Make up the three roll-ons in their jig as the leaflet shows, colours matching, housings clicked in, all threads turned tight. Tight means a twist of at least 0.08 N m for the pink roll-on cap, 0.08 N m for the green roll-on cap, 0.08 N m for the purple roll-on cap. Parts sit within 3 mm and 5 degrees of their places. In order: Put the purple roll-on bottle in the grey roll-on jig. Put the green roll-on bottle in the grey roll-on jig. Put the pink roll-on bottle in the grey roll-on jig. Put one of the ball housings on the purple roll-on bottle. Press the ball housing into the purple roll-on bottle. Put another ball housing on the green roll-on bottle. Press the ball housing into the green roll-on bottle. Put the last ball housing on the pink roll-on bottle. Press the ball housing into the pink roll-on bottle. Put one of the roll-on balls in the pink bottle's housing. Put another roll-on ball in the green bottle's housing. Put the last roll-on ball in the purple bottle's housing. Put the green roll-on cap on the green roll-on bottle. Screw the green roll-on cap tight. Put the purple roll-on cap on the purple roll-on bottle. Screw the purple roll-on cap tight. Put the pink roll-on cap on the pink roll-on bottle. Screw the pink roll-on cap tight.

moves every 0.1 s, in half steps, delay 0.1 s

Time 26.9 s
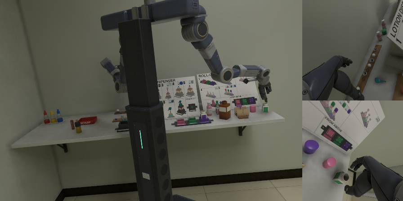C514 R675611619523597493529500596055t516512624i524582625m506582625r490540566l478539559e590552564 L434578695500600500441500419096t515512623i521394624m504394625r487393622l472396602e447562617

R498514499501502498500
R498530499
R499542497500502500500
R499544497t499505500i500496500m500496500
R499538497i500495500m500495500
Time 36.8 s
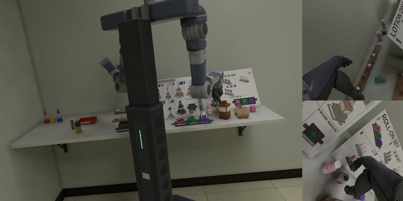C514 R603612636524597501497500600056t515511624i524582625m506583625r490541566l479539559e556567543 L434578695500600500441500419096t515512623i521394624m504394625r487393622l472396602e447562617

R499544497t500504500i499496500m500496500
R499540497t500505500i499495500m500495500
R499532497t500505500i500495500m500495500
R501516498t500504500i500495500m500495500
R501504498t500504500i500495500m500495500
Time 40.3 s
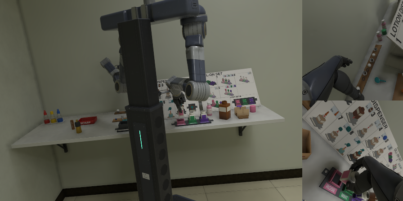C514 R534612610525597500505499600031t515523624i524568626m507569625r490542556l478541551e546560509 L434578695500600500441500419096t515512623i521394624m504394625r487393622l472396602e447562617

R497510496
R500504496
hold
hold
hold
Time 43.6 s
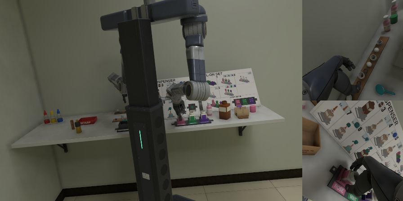C514 R533620609523597501502499600049t515515624i524579626m507578626r490540559l479539553e545560509 L440610707501600499448500414048t515485624i524422625m506422625r490460566l478461560e452564616

R506448497r500500503l500500502 L510544515503494502500t500502500i500501500m501500500
R519458490499498502500r500500502l501500502 L505526507t500490499i499505500m500506499r500500499l501500499
R537470482500492504500r500500502 L502510501502498501500t500497500i500501500m500501500r500499500l501500500
R558480473500488509500r500500502l500500502 Lt501490499i500505499m500506499r500500499l501500499
R575484464500486509500r500500502l500500502 L501496498500500500500t500502500i500498500m500498500r500500501l500500501
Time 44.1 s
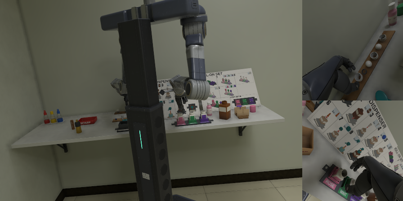C514 R538609607520598501499499600050t515515624i524579626m507579625r490540564l479539558e545558505 L441619711500600500451500413038t515479624i523427625m506426625r490460566l479461559e452563618

R585486458498486508500i500499500r500500502 Lt500503500i500498500m500498500
R586486456498484508500
R584486455499484506500
R582486456499486506500
R584488455498486508500 Ll500500499
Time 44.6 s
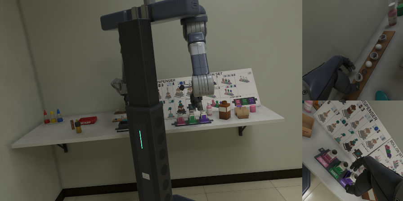C514 R561605596513599502485500599049t515515624i524579626m507579625r490540566l478539559e549551494 L441619711500600500451500413041t515481624i523425625m506425625r490460566l479461560e452563618

R588486453496484507500
R593486448496482507500
R598484447497480510500e543494496
R595484448500480509500e545496502
R582484454501482507500e541498504
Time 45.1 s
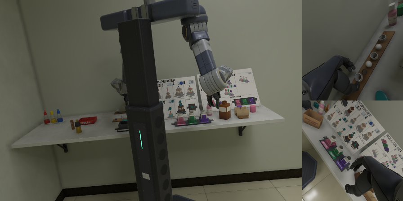C514 R586601583504600500468501595049t515515624i524579626m507579625r490540566l478539559e559548490 L441619711500600500451500413042t515482624i523425625m506425625r490460566l478461559e452563618

R564486462499488506500
R544490474498492503500
R525494484499494502500
R509498491
R502500497
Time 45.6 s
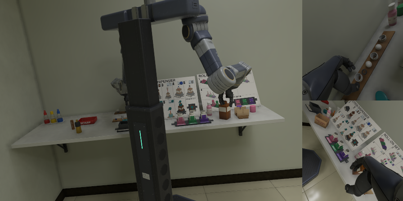C514 R599599576500600500458500591049t515515624i524578626m507579625r490540566l478539559e568547492 L441619711500600500451500413042t515482624i523425625m506425625r490460566l478461559e452563618

hold
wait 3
R497500498
hold
hold
hold
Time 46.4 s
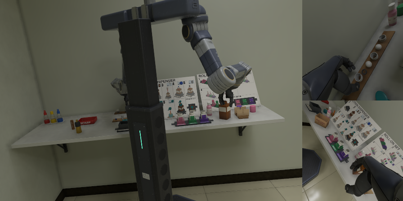C514 R599599576500600500459500591049t515515624i524578626m507579625r490540566l478539559e568547492 L441619711500600500451500413042t515482624i523425625m506425625r490460566l478461559e452563618

L500516500
L501532503t500496500i500504500m500504500
L502536501
L500532500t500496500i500505500m500504500
L499520497t500496500i500504500m500504500
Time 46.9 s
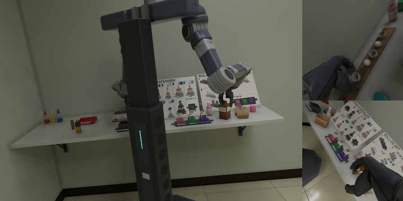C514 R599599576500600500459500591049t515515624i524579626m507579625r490540566l478539559e568547492 L442625711500600500451500413035t515478624i523429625m506428625r490460566l478461559e452563619

Li500504500m500504500
Lt500497500i500504500m500504500
Lt500497500i500504500m500504500
Lt500496500i500505500m500504500
Lt500501500i501500500m500504500
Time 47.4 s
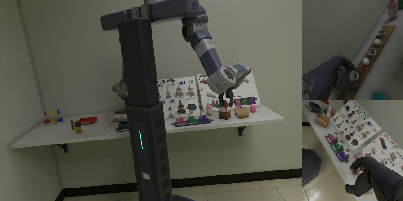C514 R599599576500600500459500591049t515515624i524579626m507579625r490540566l478539559e568547492 L442627711500600500451500413026t515475624i524434625m506434625r490460566l478461559e452563619

Lt500498500i500501500m500501500
Lt500492498i499503499m500502499r500500498l501500499
L499494497t501489498i499504499r500500497l501500497
L502466497t500492498r500500497
L508434493500502500500t501492498m500504498r500500497l501500497
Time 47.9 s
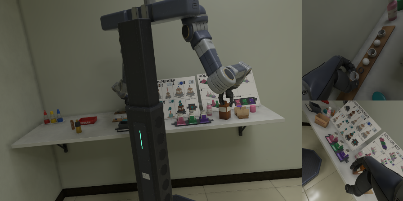C514 R599599576500600500459500591049t515515624i524579626m507579625r490540566l478539559e568547492 L442626711500600500451500413024t515473624i524435625m506434625r490460564l479461557e452563619

L522410485502506501500r500500497e504504480
L538396477503510499500t501491498i499505498r500500497l501499498e506506476
L551392469501514498500t501489497i499506498m500505498r500500497l500500498
L559394464501516498500t501488497l500500498
L565398461503518499500r500499497l500500498
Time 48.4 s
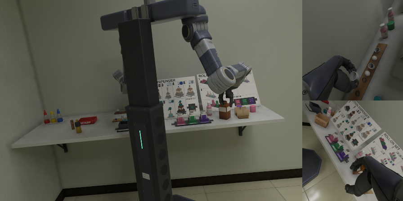C514 R599599575500600500459500591049t515515624i524579626m507579625r490540566l478539559e568547492 L451600706500600502444501417023t515473624i524435625m506435625r490460560l479460554e455565614

L569400458503520499500l500499498
L571404455501522498500
L575406452501522498500
L576410449501524498500r499499499l500499499
L581418444502526497500
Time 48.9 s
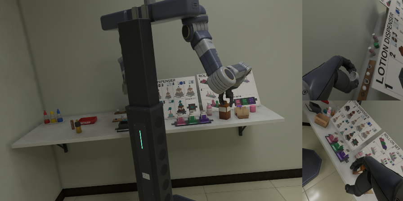C514 R599599576500600500459500591049t515515624i524579626m507579625r490540566l478539559e568547492 L471573694501600505429504429023t515473624i524435625m506435625r490459557l479460552e457565613

L584428439502530497500
L588440432501532498500r500498499l500499500
L593458428501536498500e499498506
L596478425501542498500e503500499
L596504425499548497500e512504491
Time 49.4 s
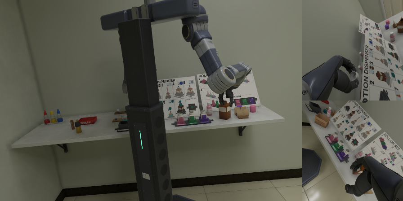C514 R599599576500600500459500591049t515515624i524579626m507579625r490540566l478539559e568547492 L496557677503600506412506454023t515473624i524435625m506435625r490457556l478458551e457564616

L597528428497552501500
L597546437496558503500
L596556446495562504500
L594564447494564506500
L590568445495562504500
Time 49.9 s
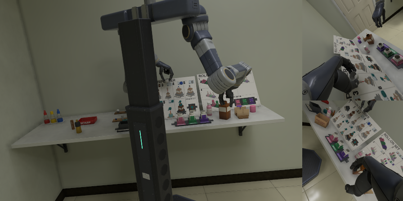C514 R599599575500600500459500591049t515515624i524579626m507579625r490540566l478539559e568547492 L523568659502600501400502506023t515473624i524435625m506435625r490457556l478458551e460565616

L585568437498558503500
L579566427500556500500
L574562420501552498500
L572562416499550497500e521492532
L570562415499550497500e528488541
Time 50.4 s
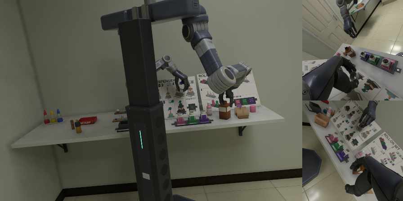C514 R599599575500600500459500591049t515515624i524579626m507579625r490540566l478539559e568547491 L544584642499600499415500552023t515473624i524435625m506435625r490457556l478458551e464563623

L568560414499548497500e541484541
L566558413499548497500
L561558415501546498500t500489497
L552550426502538497500
L542538441500530496500
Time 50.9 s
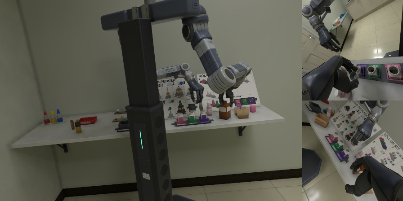C514 R599599575500600500459500591049t515515624i524579626m507579625r490540566l478539559e568547491 L564602616499600500450499587023t515473624i524435625m506435625r490457556l478458551e477559634

L528524461499520497500
L517514477499512497500
L507508488499506497500
L503504495499504497500
L499500497500502500500
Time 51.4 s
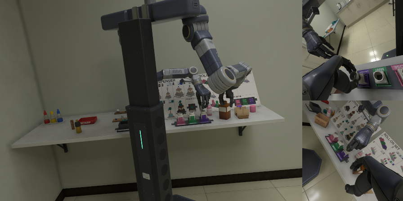C514 R599599575500600500459500591049t515515624i524579626m507579625r490540566l478539559e568547491 L570608608500600500464500593023t515473624i524436625m506435625r490457556l478458551e487556636

hold
L498500499
hold
hold
L497508501502500501500
L498518499503500502500
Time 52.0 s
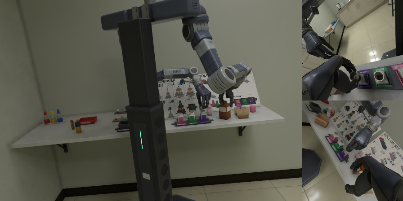C514 R599599575500600500459500591049t515515624i524579626m507579625r490540566l478539559e568547491 L570608608500600500464500593023t515473624i524436625m506435625r490457556l478458551e488555636

L498522499503500502500
L498518499
L497510498
hold
L497498501500500500500
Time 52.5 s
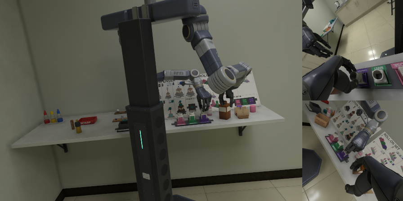C514 R599599575500600500459500591049t515515624i524579626m507579625r490540566l478539559e568547491 L570613607498600502464498593023t515473624i524436625m506435625r490457556l478458551e489555635

hold
hold
L498500499500498500500t501492499i500503500m500504499
L498500499500496500500t500498500i500501500m500501500
Lt500501500i500499500m500499500
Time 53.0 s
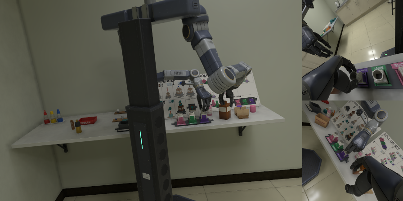C514 R599599575500600500459500591049t515515624i524579626m507579625r490540566l478539559e568547491 L570613607498600502464498593023t515473624i524435625m506435625r490457556l478458551e489555635

Lt500502500i500498500m500498500
Lt500503500i500496500m500496500
Lt500504500i500495500m500495500
Lt500512500i500486500m500487500r500500503l500500503
L496498500498500499500t500513500i500485500m500486500r500503506l501502505
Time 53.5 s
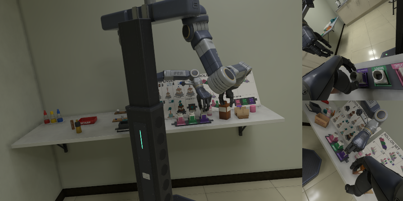C514 R599599575500600500459500591049t515515624i524579626m507579625r490540566l478539559e568547491 L570613607498600502463498593033t514478624i524430625m506429625r490457556l478458551e489555635

L487498499493502496500m500489500r500501504l501503506
L477500501486504492500t501505500r500502505l500501503
L470506500482502492500r500501505l500500502
L472512501482500492500r500501503l500500502
L479520500485500494500t500501500r500500502
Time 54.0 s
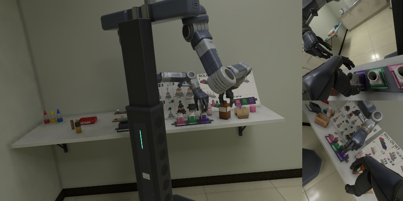C514 R599599575500600500459500591049t515515624i524579626m507579625r490540566l478539559e568547491 L566614607503599491464510593059t515490624i524416625m506416625r490460565l478460557e484558633

L487528499r500500501
L494530499498500499500l501500501
L497526498498500499500
L497514498
hold
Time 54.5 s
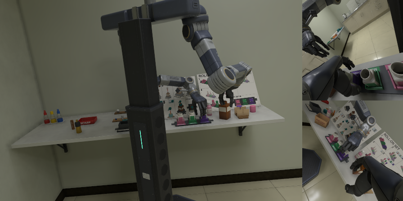C514 R599599575500600500459500591049t515515624i524579626m507579625r490540566l478539559e568547491 L564620607506599485465516592060t515491624i524416625m506416625r490460565l479460559e481560631

Lr500500501l500501500
hold
L496508500
L496512500r500500502
L496520500
L494526499
L493532501
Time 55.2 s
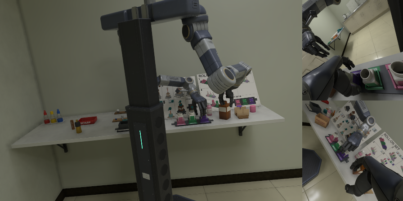C514 R599599575500600500459500591049t515515624i524579626m507579625r490540566l478539559e568547492 L564620607508599485465517592060t515491624i524416625m506416625r490460565l479461559e481560630

L491536500r500500503
L491538500499500506500
L492538498498500508500r500501504
L492534498499500511500
L491524500
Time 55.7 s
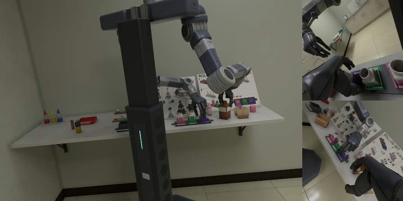C514 R598599575500600500459500591049t515515624i524579626m507579625r490540566l478539559e568547492 L565621607512598483466520592060t515491624i524416625m506416625r490459564l479461559e481560630

L493512501504502514500r500501505
L493506501r500501505e508492514
L496502500502500508500
hold
hold
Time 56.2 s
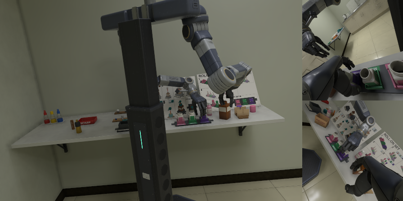C514 R599599575500600500459500591049t515515624i524579626m507579625r490540566l478539559e568547492 L564620607507599485465517592060t515491624i524416625m506416625r490461566l479461559e481560631

Lr500499504
Lr500499503
L497500498
L497478498
L497454498
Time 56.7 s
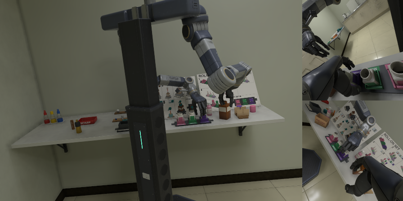C514 R599599575500600500459500591049t515515624i524579626m507579625r490540566l478539559e568547492 L564619607506599485465516592060t515491624i524416625m506416625r490460568l479461559e481559631

L497442501r500500499
L493444505501496503500t500495500i500504500m500504500r500500497
L483450523501486503500i500505500m500505500
L473456540500478504500t500495500i500505500m500505500
L461452563501464507500t500496500i500505500m500505500
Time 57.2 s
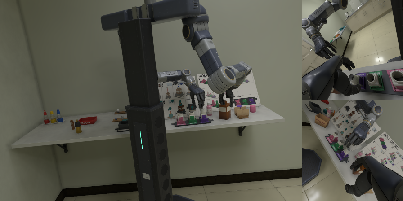C514 R599599575500600500459500591049t515515624i524579626m507579625r490540566l478539559e568547491 L562605610506599486458515590052t515487624i524420625m506420625r490460566l479461559e477560631

L448446581502452508500t500496500m500504500
L442440589503446506500t500499500i500501500m500501500
L440434588503444504500t500494500i499503500m500502500r500500499l500499499
L441430586503444502500t500499500i500501500m500501500l500499500
L441428582503446502500t500494499i500504499m500503499r500500499
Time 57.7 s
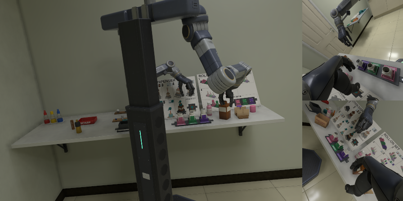C514 R599599575500600500459500591049t515515624i524579626m507579625r490540566l478539559e568547491 L548589633507599490421512560042t515481624i523425625m506424625r490460566l478461559e465564620

L439426578503450504500t500501500i500499500m500500501r500500501e486500497
L435424576500454504500m500499500r500500501
L432426574497460505500
L428428572495464504500
L424434572493468505500
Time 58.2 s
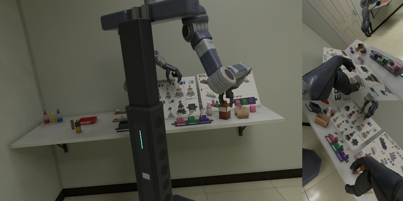C514 R599599575500600500459500591049t515515624i524579626m507579625r490540566l478539559e568547492 L530568654508599493403509521042t515481624i523425625m506424625r490460566l478460559e461564619

L420442575491470504500
L415458579492470502500
L413476582494470503500e457478536
L413500582495470502500e451480523
L414522581496470503500e463488505
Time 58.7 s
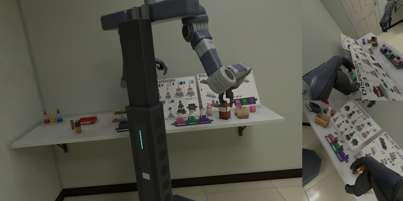C514 R599599576500600500459500591049t515515624i524579626m507579625r490540566l478539559e568547492 L508557676508599488401507490042t515482624i523425625m506424625r490460566l478460559e454559631

L418546574496470503500e481498489
L423566565497472501500e488506480
L429582554497476501500
L435592547496478503500
L441600541498478503500
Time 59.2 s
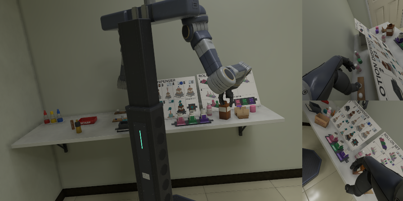C514 R599599576500600500459500591049t515515624i524579626m507579625r490540566l478539559e568547492 L486574694510598486407505465042t515482624i523425625m506424625r490460566l478460559e448559629

L444604535499478502500
L451602530499478502500
L458598527499478502500
L465588522500480504500
L472574517500484504500
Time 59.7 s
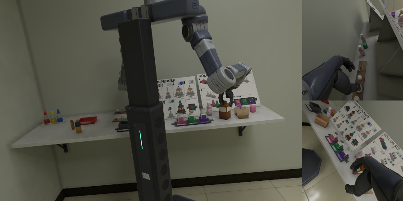C514 R599599576500600500459500591049t515515624i524579626m507579625r490540566l478539559e568547491 L473602703512598485416502446042t515482624i523425625m506424625r490460566l478460559e449561624

L479562513500486504500
L483554514503486504500
L488542509503488504500
L493530505501490503500
L495516502
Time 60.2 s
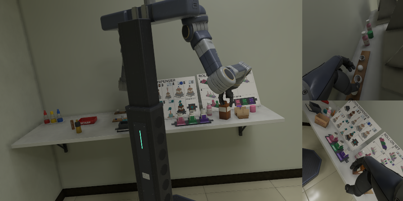C514 R599599576500600500459500591049t515515624i524579626m507579625r490540566l478539559e568547492 L468617707510599487423499436042t515482624i523425625m506424625r490460566l478460559e450561624

hold
hold
hold
L500516500
L500536500t500496500i500504500m500503500
L499540497501500498500t500495500i500505500m500504500
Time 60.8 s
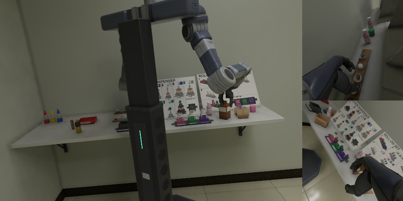C514 R599599575500600500459500591049t515515624i524579626m507579625r490540566l478539559e568547492 L467620708510599487424499435042t515482624i523425625m506424625r490460566l478460559e450561625

L499534497t500495500i500505500m500504500
L500520500t500496500i500505500m500504500
Lt500496500i500505500m500504500
Lt500496500i500505500m500504501
L499498497t500496500i500505500m500504501
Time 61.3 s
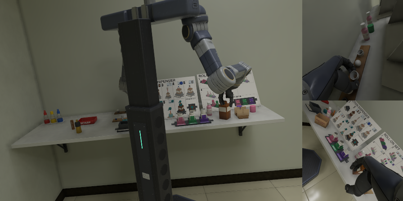C514 R599599576500600500459500591049t515515624i524579626m507579625r490540566l478539559e568547492 L467628708511599487424500435029t515475624i523432625m506430625r490460566l478460559e450561626

Lt500501500i501500500m500505500
Lm500506500
Lm500506500
Lt500495499i499503499m500501499
L499494497t500490498i499505499m500500498r500500498l501500499
